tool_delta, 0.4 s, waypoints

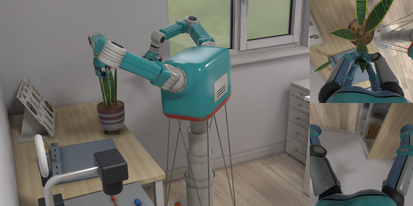R -80 663 2342, -35 93 9, -91 -37 19, 126, tips 0 -94 107, 94 0 109, 0 95 109, -95 0 109. L -286 569 1924, 4 95 30, 75 -22 62, 0, tips 0 7 122, 6 0 123, 0 -7 122, -7 0 122. Base. Camera 920, -2 35 94, 100 5 0

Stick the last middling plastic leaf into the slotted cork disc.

Rt500499500i501500499m500500500r501500500 L501501514502498500499t501487492i476500482m502521485r521500485 B500500500
